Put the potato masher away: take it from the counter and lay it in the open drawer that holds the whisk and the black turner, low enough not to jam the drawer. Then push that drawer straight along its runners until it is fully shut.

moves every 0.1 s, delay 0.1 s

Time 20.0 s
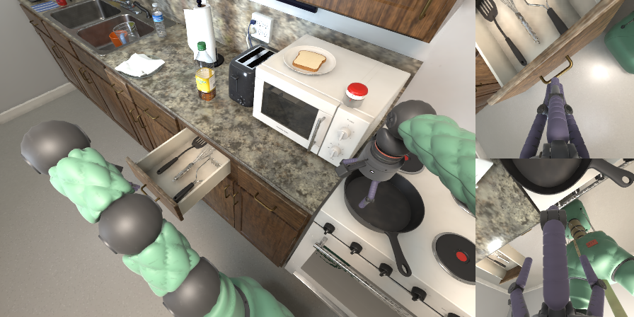C553 R583642334500600499574500433102e575562249 L402709372542584535564500423002e418588320

L503528504502482489500
L509523509502485492500
L515514517502490495500
L522507522
L527501529
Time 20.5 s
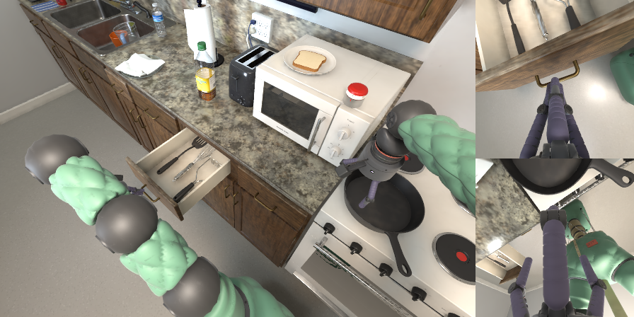C553 R583642334500600499574500433102e575562248 L405719376544577546579492439002e415597323

L532499534
Re500500502 L539498542e516500524
L545498548
L549498552
L550498552
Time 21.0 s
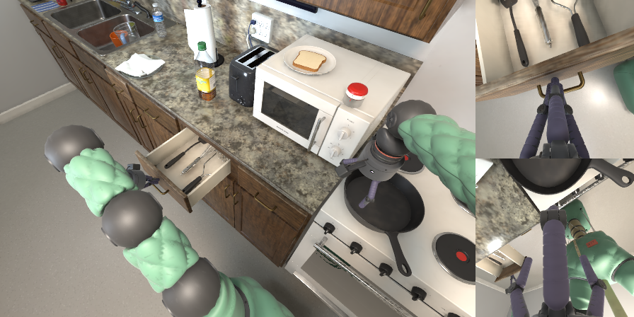C553 R583642334500600500574500432102e575562249 L419720392543577547579493439002e422596332

L550497552
L550497552
L550497552
L549497552
L547497549
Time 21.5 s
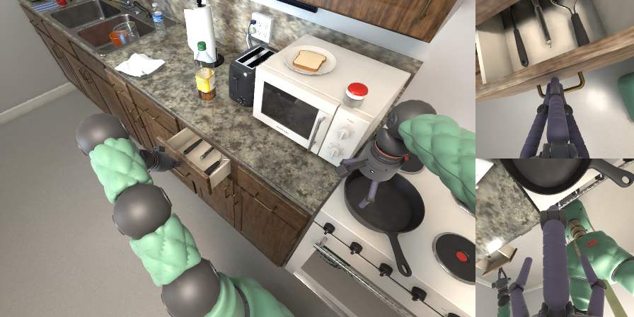C553 R583642334500600500574500432102e575562248 L440720414543577547579492439002e432599342

L542497545
L534497535
L525497525
L517497517
L513497513
